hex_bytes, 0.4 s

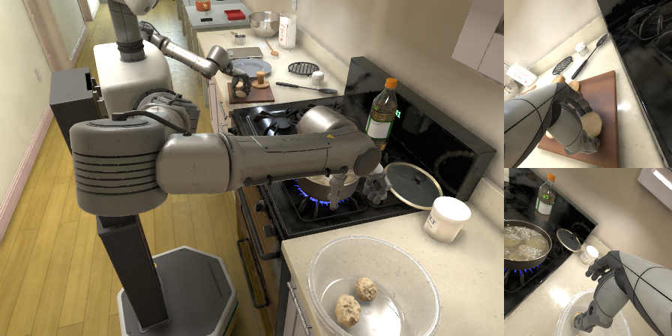R 221 511 522, 0 100 0, 94 0 35, 77, tips 11 4 134, 25 98 136, 6 98 135, -11 98 131. L -55 731 1468, 0 100 0, -79 1 -61, 50, tips 13 -18 134, 25 -84 136, 7 -85 135, -11 -81 132. Base. Camera 1701, 0 63 77, 100 0 0

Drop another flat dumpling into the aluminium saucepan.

800800800800800800422800800800800800800800800800800800800800800800800800800B5B8087C27FC801836801800829803800824800800800800
